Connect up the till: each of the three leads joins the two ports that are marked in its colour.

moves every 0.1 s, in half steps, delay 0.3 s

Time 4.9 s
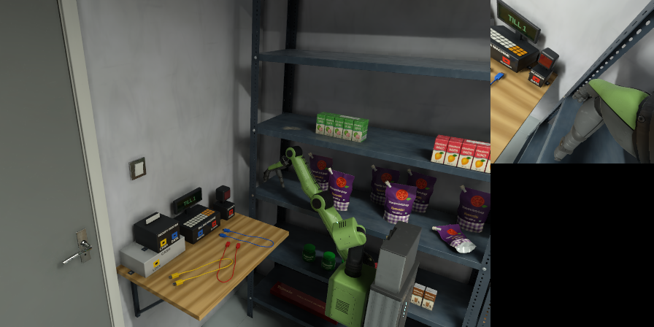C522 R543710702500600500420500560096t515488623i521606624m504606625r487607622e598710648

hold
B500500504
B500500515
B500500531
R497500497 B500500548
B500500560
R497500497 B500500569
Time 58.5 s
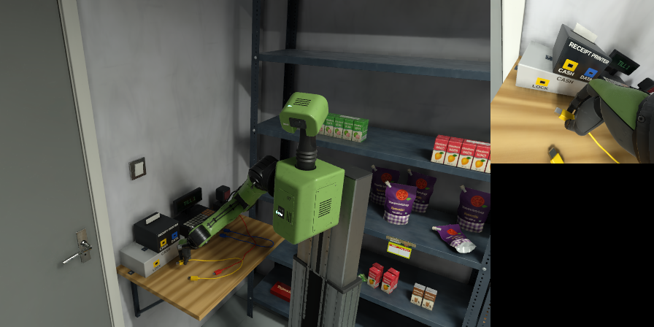C522 R438746578489599503453493588010t515534624i521560626m503558625r487555622e502689611

R500442500e498450501
R500446500e498450501
R500456502e500454500
R500470502e502464499
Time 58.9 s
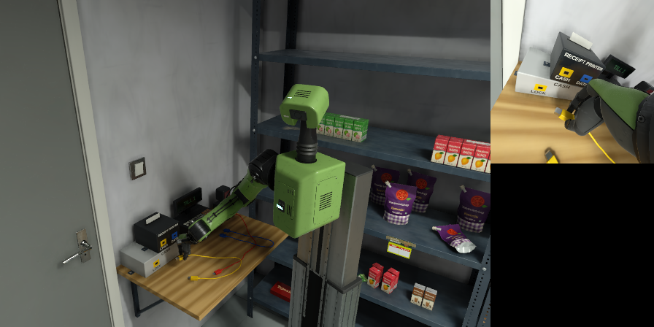C522 R438738578489599503453492588010t515534624i521560626m503558625r487555622e502681611

hold
hold
hold
hold
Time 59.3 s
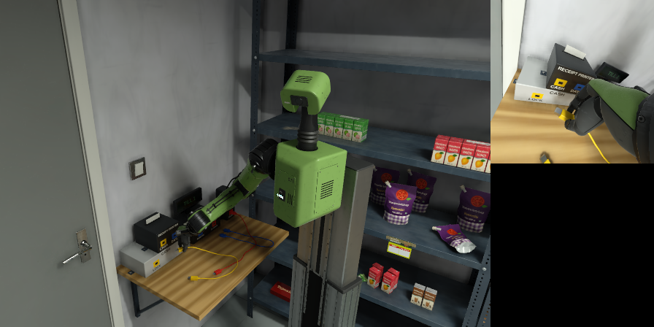C522 R438729578489599503453493588010t515534624i521560626m503558625r487555622e502672611

hold
R497506495498514501500
R494516490493530502500
R491522485491538504500
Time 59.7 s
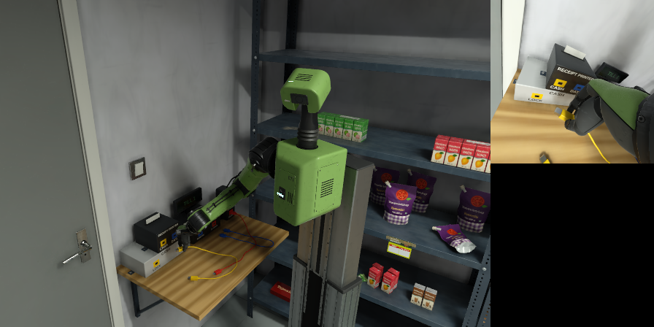C522 R438729578489599502453493588010t515534624i521560626m503558625r487555622e503671611

R491522485493538504500
R491520485493536504500
R493520486493536504500
R493522486495538505500
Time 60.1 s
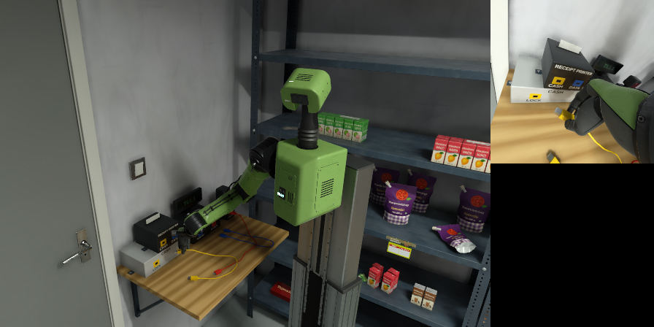C522 R437732577488599500468496595010t515534624i521560626m503558625r487555622e502676605

R491522485495538503500
R492522483495538505500
R492522482497538505500
R494524482497538505500
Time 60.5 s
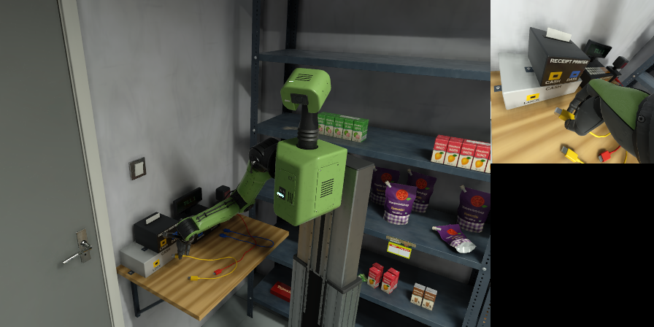C522 R435736574485599499494500600010t515534624i521560626m503558625r487555622e500682596

R495524480497536503500
R495526480499536504500
R493524478499536504500
R497522481501534502500
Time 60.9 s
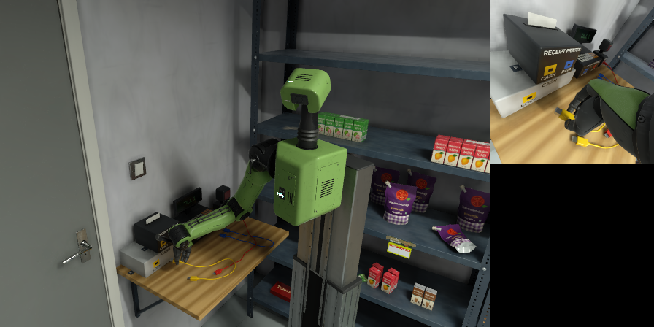C522 R433741570482598501521503598010t515534624i521560626m503558625r487555622e497687587

R498518483501526502500
R499510489501514502500
R499504496500506500500
hold
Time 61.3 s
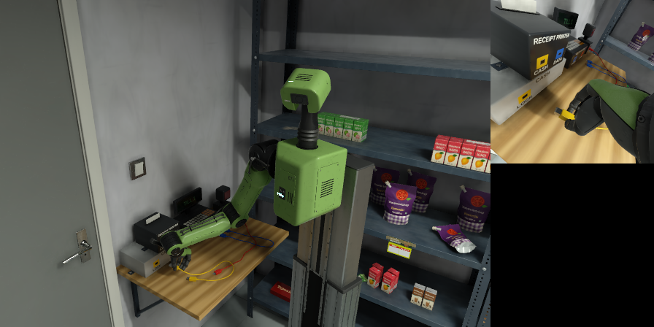C522 R432746566480598505545505589010t515534624i521560626m503558625r487555622e493689577

R500500500500500500500
R496502501500500500500
R468510513504504493500
R437518528504510483500
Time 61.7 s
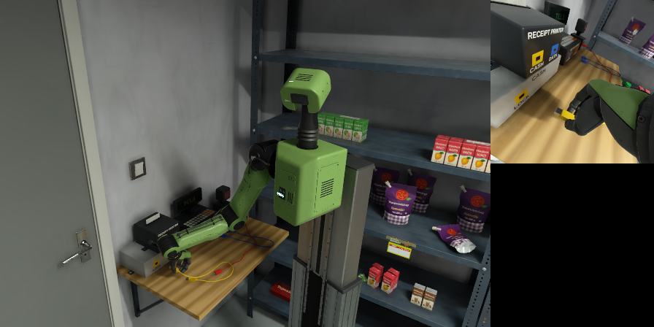C522 R432747565480598507551504586010t515534624i521560626m503558625r487555622e492689574

R428518533504514476500t501516494i499489496
R438512534502516474500t502519493i499487495m501495498
R455504530499512481500t502521492i499486495m501494498
R468498527498506491500
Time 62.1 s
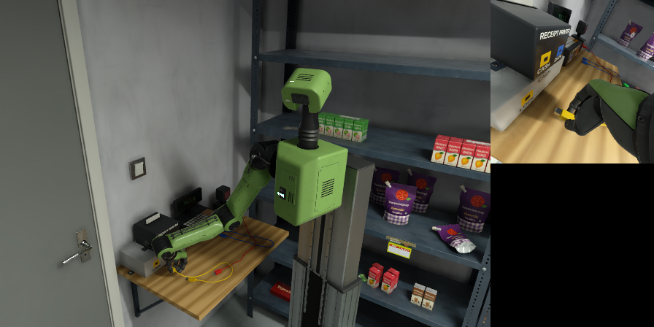C522 R426749568486599509554500584010t515534624i521560626m503558625r487555622e484687570

R481498520497502497500t502521492
R486498515t502517494i499488496m500495498r500498500
R488500507t501515495i499489496m500496498
R490500506
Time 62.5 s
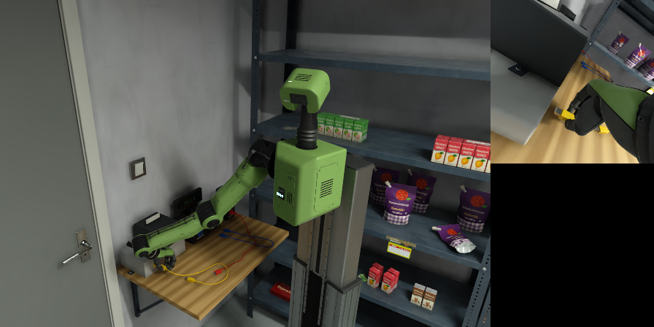C522 R416751574500600509560493580009t515535624i521560625m504558625r487555622e468678562

R493500504498500500500
R493498504
R495498505
Rt502518494i500487496m501495498
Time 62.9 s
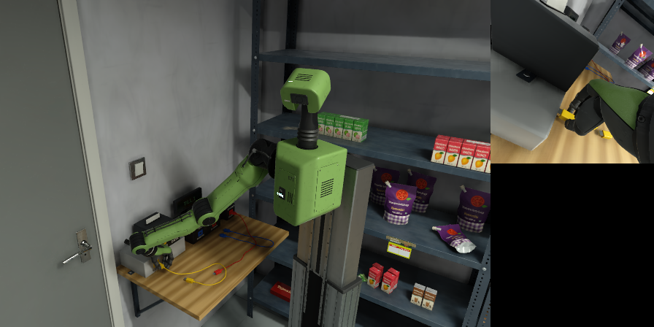C522 R414751576500600508560493580010t515534624i521560626m503558625r487555622e465676561

Rt502520492i500486495
Rt502522492i500485495m501494498
hold
hold
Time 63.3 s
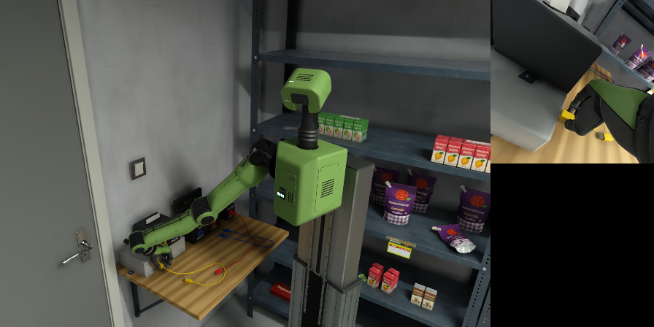C522 R413751577501600507560494580010t515535624i521560626m503558625r487554622e464675560

Ri498484494m501493497r501497499
hold
hold
hold
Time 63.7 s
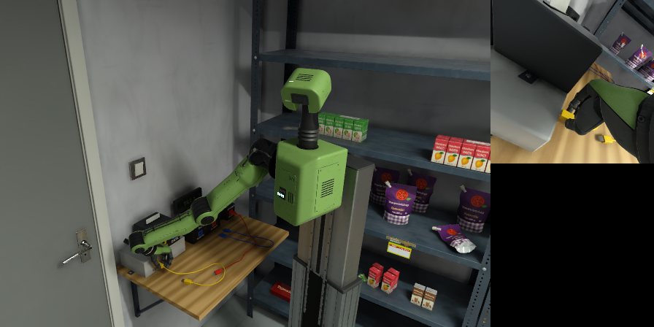C522 R413751577501600507560494580009t515536624i522560626m504558625r487555623e464675560

R491498504500500502500
R484498504
R480496505497500503500
R480498505
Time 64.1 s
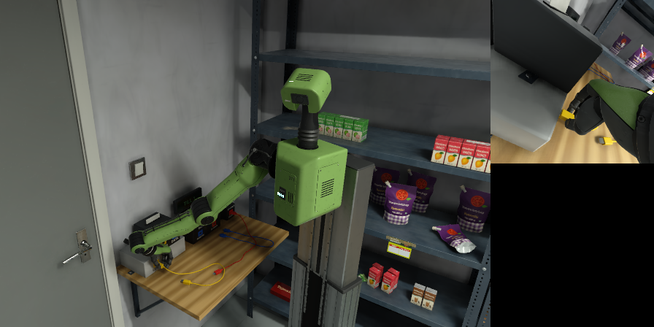C522 R413751577501600507560494580009t515535624i521560626m504558625r488555623e464675560

R478496507497498505500
R473496508
R468496511497498505500
R466494512496498507500
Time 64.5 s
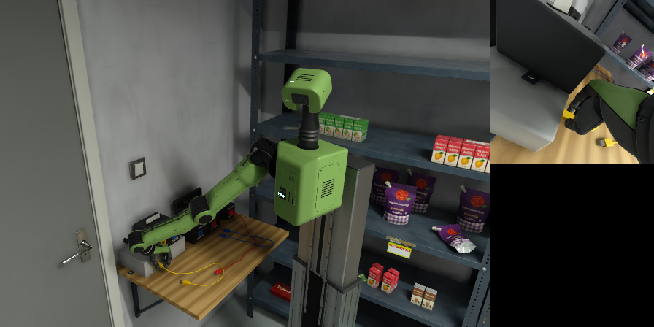C522 R412751577501600506561495579009t516536624i521561626m504558625r488554623e462673559

R467496510
hold
hold
hold
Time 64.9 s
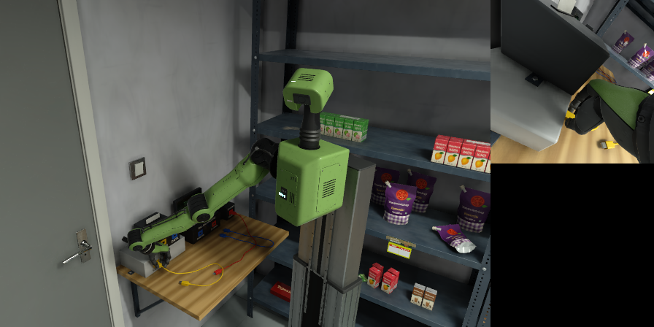C522 R411751578500600504560497580009t515537624i521562626m503560626r488555623e460671559

R481496503501498504500
R489496501503498503500
R496498501504500501500
R502500500504500501500
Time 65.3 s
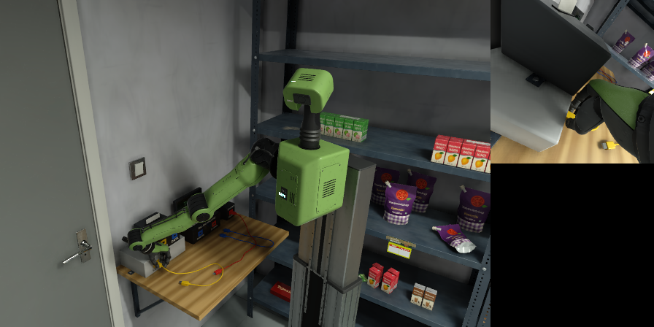C522 R410751578500600504560497580009t514537624i521562626m503561626r487555623e459671559

R505498497
R507498496502500500500
Rt501518493i499485495r500497499
Rt501521492i499483494m500492497
